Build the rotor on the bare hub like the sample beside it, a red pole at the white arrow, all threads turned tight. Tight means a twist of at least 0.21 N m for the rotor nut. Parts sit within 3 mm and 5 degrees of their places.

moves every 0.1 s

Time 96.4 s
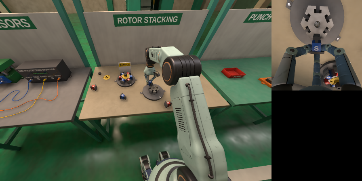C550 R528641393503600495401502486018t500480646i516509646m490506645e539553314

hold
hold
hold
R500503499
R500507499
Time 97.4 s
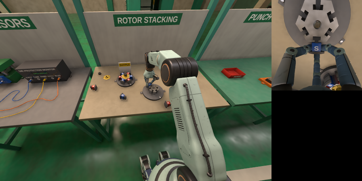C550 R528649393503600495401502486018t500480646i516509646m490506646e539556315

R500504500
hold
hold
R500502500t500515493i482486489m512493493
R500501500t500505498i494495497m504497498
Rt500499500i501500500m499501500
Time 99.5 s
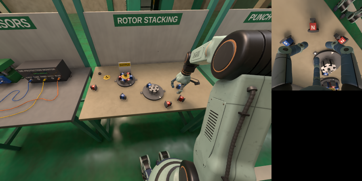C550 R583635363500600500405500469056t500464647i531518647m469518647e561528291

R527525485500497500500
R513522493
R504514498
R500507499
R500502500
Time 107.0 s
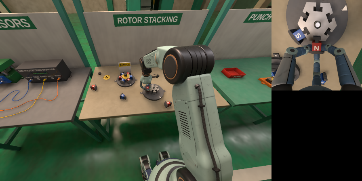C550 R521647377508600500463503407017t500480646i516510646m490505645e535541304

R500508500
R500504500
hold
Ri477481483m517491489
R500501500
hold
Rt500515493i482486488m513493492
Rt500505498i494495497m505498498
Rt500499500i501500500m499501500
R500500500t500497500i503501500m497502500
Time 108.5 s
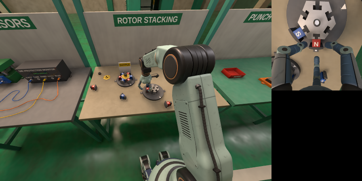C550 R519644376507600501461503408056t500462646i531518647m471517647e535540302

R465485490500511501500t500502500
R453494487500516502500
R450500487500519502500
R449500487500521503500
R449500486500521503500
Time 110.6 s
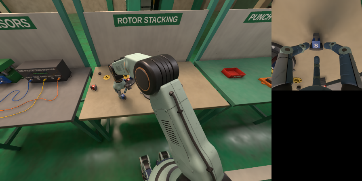C550 R469649363500600500414500449046t500469646i526516647m473516647e514546300

R501513501t500505500i495497500m504497500
R501511500500499500500t500505500i495497500m504498500
R500507500t500504500i495497500m504498500
R500504500t500504500i495497500m504498500
R500502500t500504500i495497500m504498500
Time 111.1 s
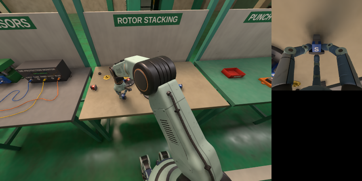C550 R469653363500600500415500448031t500476646i519511647m478512647e513548301

Rt500504500i495497500m504498500
Rt500505500i499499499m504498500
Rt500499500m504497500
Ri500499499m504497500
Rm504497500
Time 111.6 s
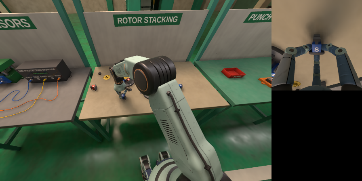C550 R469653363500600500415500448026t500477647i518511647m484509647e513548301

Rm505498500
Rm505498500
Rm503499500
Rt500507497i491495496m508495495
Rt500512495i485491492m513492491
Rt500510496i488492494m511494493
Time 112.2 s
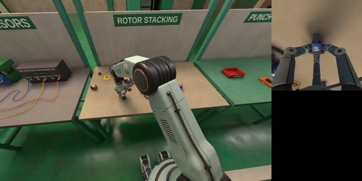C550 R469653363500600500415500448020t500479646i516510646m489506646e513548301

Rt500511496i487491493m512494493
Rt500512495i485490491m514493491
R500498500t500513495i484489491m515492491
R500491500t500513494m515492490
R500481500500502500500i483489490
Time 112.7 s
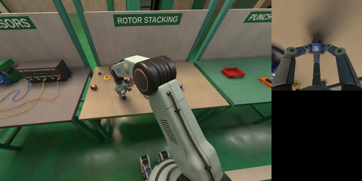C550 R469652363500600500415500448018t500479646i516510646m490506645e513548301

R504466501500508500500t500514494i483488490
R509456502500516499500t500516493i480487488m517491489
R519455504499523499500t500518491i478486486m519490487
R529460505499528499500
R537467507499532499500i478485486
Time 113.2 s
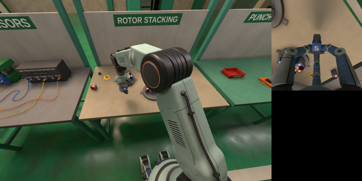C550 R477631365501600499402501479018t500480646i516510646m490505645e520539296

R541476508499534500500
R542483509499535500500
R542487509498535499500
R543490509498536499500
R544492509499537500500
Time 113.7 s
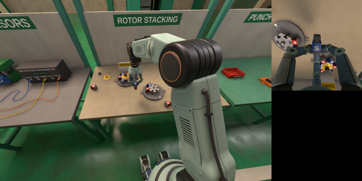C550 R500622370500600496410501544018t500480646i516510646m490505645e531533295

R543494508499536500500
R543496508498536500500
R543498509498537500500
R544499509499536500500
R545501509500536500500
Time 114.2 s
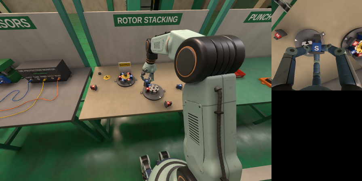C550 R524621374496600495460503592018t500480646i516510646m490505645e541532296

R545503508500535501500i479484485m519491488
R546506509499534501500
R546511509499531501500
R542521508500529501500
R534527506500524500500
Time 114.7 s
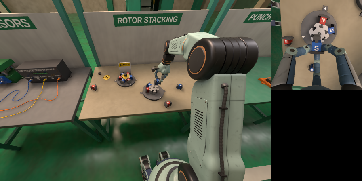C550 R548627379492600498521504598018t500480646i516510646m490506645e551534299

R520526504500517500500
R508521502501510500500m518491489
R502514500
R500505499500501500500
R500501499
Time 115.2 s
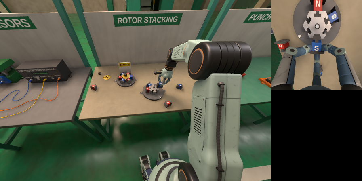C550 R554637381491600499538504592018t500480646i516510646m490506645e553537302

hold
R500499500
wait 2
R503502501
R505506502499499501500
R504506502
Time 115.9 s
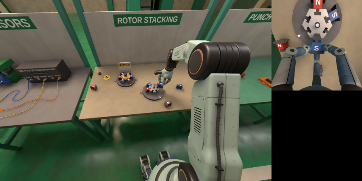C550 R555638381491600499538505593018t500480646i516510646m490506645e554539304

R501504501
R500503500
R499504499i479483485m517491490
R500504500
R500503500
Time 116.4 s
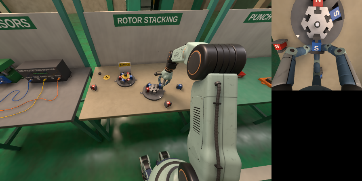C550 R555641381491600498537505593018t500480646i516510646m490506645e554540305

hold
hold
hold
R500503500t500519490m517492490
R500507500
R499511500
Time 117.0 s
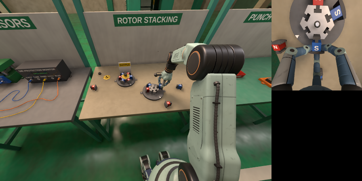C550 R556643381491600498537505593018t500480646i516510646m491506645e554541305

R499513500
R500512499
R500510500
R500508500
R500505500
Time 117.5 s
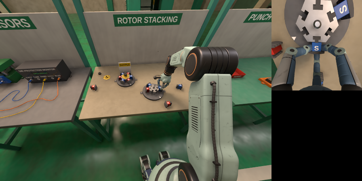C550 R555650381491600498537505593018t500480646i516510646m491506645e555543307

R500502500
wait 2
Rt500510496i488491494m508496496
R500500500t500500501i499500500m501500500
Rt500498500i502501500m498501500
R500499500t500496500i503502500m497502500
R500492500t500490499i509505499m485508500
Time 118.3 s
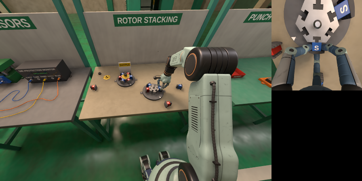C550 R555650381491600498537505593023t500477646i519511646m489507646e554543307

R502484500t500482500i515508500m479512501
R514479502500502499500t500489500i512506500m483510501
R528479505500504498500t500496500i506503500
R543486507500507498500t500501500i501501500m497502500
R554495509500510497500
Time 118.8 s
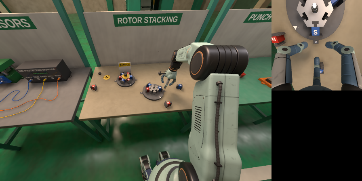C550 R567640383492600499543504590056t500464646i531518646m469518647e559541306

R559499511500512496500
R558501510500512496500
R555502509500510496500
R551504508500509497500
R537508506500506498500
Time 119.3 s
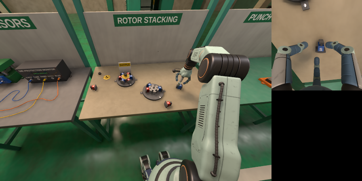C550 R598641388498600499561502579056t500464646i531518646m469518647e572551311

R521511504501503498500
R510508502501502498500
R503504501
R500502500500500500500
hold
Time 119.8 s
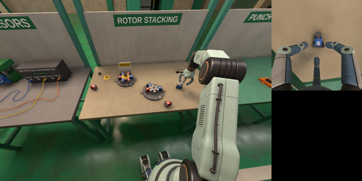C550 R604644389500600500563500577056t500464646i531518646m469518647e575554312

hold
hold
hold
R500505502500501500500t500504500i496498500m504497500
R500510504
R501514504500501500500t500504500i496498500m504497500
